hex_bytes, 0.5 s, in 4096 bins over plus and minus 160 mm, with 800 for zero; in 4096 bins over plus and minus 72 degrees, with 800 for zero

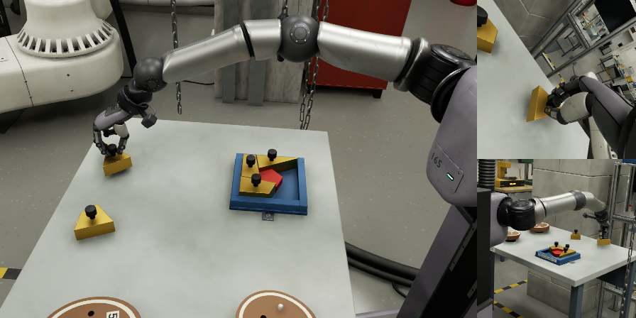R -251 584 736, 0 100 0, -100 0 -7, 8, tips 13 29 103, 21 52 106, 5 48 105, -8 32 50. Base. Camera 637, 2 63 78, 100 -4 0

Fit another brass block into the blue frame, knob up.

83963B4AE7F6805549FFF800800800800800800800800800800800800800800800
